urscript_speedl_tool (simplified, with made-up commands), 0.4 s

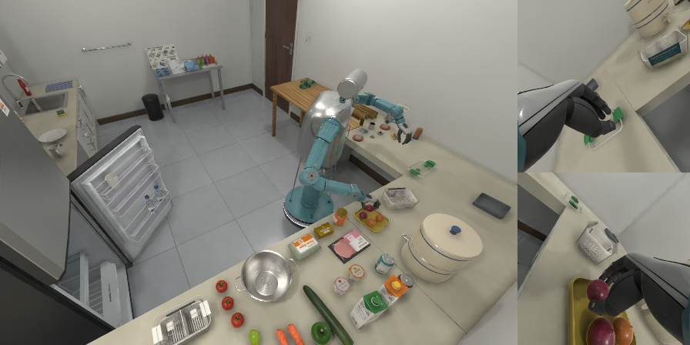R 680 1156 920, 26 96 -4, 96 -26 4, 41, tips 15 19 124, 21 75 126, 4 74 126. L 1024 991 1384, 8 99 -12, -53 14 84, 14, tips 15 -32 125, 21 -61 126, 4 -61 125. Base. Camera 1950, -1 68 73, 100 1 0

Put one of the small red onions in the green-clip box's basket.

right: speedl(in_tool([0.008, 0.115, -0.137, 0.00, -0.01, 0.02]), a=5)
right: rq_move(186)
right: set_thumb([0.000, 0.000, 0.000])
right: set_index([0.000, 0.000, 0.000])
right: set_middle([0.000, 0.000, 0.000])
left: speedl(in_tool([0.000, 0.000, 0.000, 0.00, 0.00, 0.00]), a=5)
left: rq_move(217)
left: set_thumb([0.000, 0.000, 0.000])
left: set_index([0.000, 0.000, 0.000])
left: set_middle([0.000, 0.000, 0.000])
set_base([0.000, 0.000, 0.000])
